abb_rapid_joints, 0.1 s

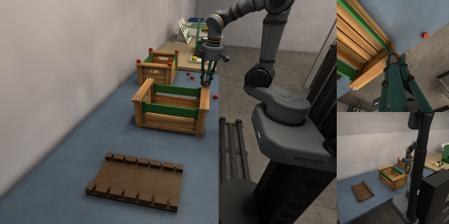R joints 50 -28 -3 125 -18 66 -45, 385 -210 959, 2 0 -100, 8 -100 1, 28. Torso joints 682. Base. Camera 397 684 1361, 17 -81 -56, -97 -22 3
MoveAbsJ [50.1,-28.2,-3.1,125.3,-17.9,66.4,-44.8], vmax, fine, tool0;
g_MoveTo 28.1;
Set_torso [682.3];
Set_base [0.0,0.0,0.0];

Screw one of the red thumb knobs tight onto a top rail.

MoveAbsJ [45.8,-21.0,-4.6,127.0,-17.4,65.4,-20.5], vmax, fine, tool0;
g_MoveTo 24.6;
